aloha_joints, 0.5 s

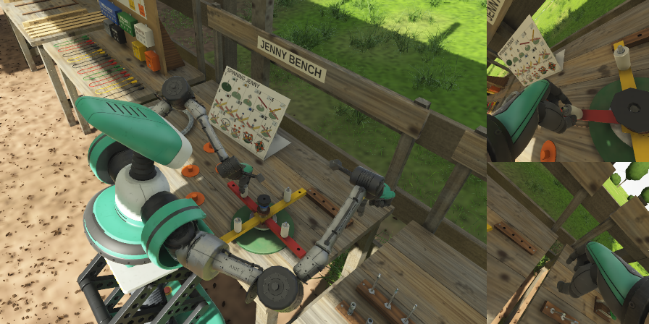R joints 113 75 -74 86 87 -80 5, 561 -442 282, 0 -1 -100, 99 10 0, 27, tips 15 18 125, 15 76 125, 6 44 74, -10 40 66, -22 39 60. L joints 131 6 -108 113 84 -93 131, 418 -37 123, 1 4 -100, -87 -50 -3, 11, tips 15 -27 124, 15 -61 125, 6 -45 63, -10 -43 56, -22 -42 50. Torso joints 184. Base. Camera -146 -761 1081, 45 59 -67, 79 -61 0
[2.291, 0.106, -1.890, 1.964, 1.475, -1.618, 2.291, 0.11, 0.015, -0.027, 0.124, 0.015, -0.061, 0.125, 0.006, -0.045, 0.063, -0.010, -0.043, 0.056, -0.022, -0.042, 0.050, 1.970, 1.309, -1.285, 1.498, 1.526, -1.404, 0.085, 0.28, 0.015, 0.018, 0.125, 0.015, 0.076, 0.125, 0.006, 0.044, 0.074, -0.010, 0.040, 0.066, -0.022, 0.039, 0.060, 0.184, 0.000, 0.000, 0.000]

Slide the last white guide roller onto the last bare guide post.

[2.291, 0.106, -1.890, 1.963, 1.474, -1.618, 2.292, 0.00, 0.016, -0.041, 0.120, 0.018, -0.048, 0.121, 0.006, -0.045, 0.063, -0.010, -0.043, 0.056, -0.021, -0.042, 0.051, 1.970, 1.308, -1.285, 1.498, 1.526, -1.404, 0.085, 1.00, 0.015, -0.012, 0.123, 0.021, 0.106, 0.124, 0.004, 0.099, 0.125, -0.012, 0.101, 0.123, -0.029, 0.098, 0.105, 0.184, 0.000, 0.000, 0.000]
